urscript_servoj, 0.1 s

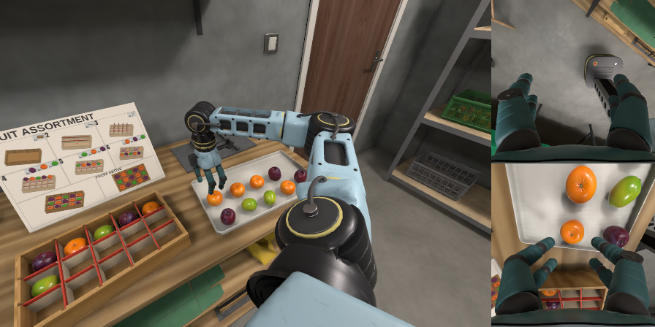R joints 63 86 -63 102 -91 90 40, 416 -455 105, 0 1 -100, -91 41 0, 51, tips 19 -34 131, 19 34 131, -19 34 131, -19 -34 131. L joints 28 119 -6 119 -55 97 -68, 321 384 297, 0 0 -100, 0 -100 0, 112, tips 19 66 131, 19 -66 131, -19 -66 131, -19 66 131. Torso joints 643. Base. Head -62 38. Camera 92 -77 557, 37 -70 -61, -89 -46 0
servoj([1.1021, 1.5096, -1.0991, 1.7827, -1.5924, 1.5761, 0.6931]) # right
rq_move(138) # right
set_thumb([0.019, -0.034, 0.131]) # right
set_index([0.019, 0.034, 0.131]) # right
set_middle([-0.019, 0.034, 0.131]) # right
set_ring([-0.019, -0.034, 0.131]) # right
servoj([0.4845, 2.0844, -0.1002, 2.0699, -0.9597, 1.7015, -1.1842]) # left
rq_move(0) # left
set_thumb([0.019, 0.066, 0.131]) # left
set_index([0.019, -0.066, 0.131]) # left
set_middle([-0.019, -0.066, 0.131]) # left
set_ring([-0.019, 0.066, 0.131]) # left
set_torso([0.643])
set_base([0.000, 0.000, 0.0000])
set_head([-1.0886, 0.6597])

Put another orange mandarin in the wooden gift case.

servoj([1.0797, 1.5321, -1.1135, 1.7742, -1.5955, 1.5401, 0.6653]) # right
servoj([0.4836, 2.0846, -0.0999, 2.0698, -0.9604, 1.7013, -1.1843]) # left
set_base([0.000, 0.000, 0.0001])
set_head([-1.0863, 0.6600])
